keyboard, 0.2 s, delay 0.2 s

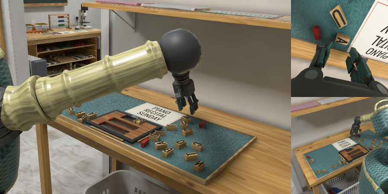R 215 518 1339, 28 91 31, -76 1 65, 52. Camera 601, 1 34 94, 100 -4 0

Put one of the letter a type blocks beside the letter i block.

> a1 f16 w1
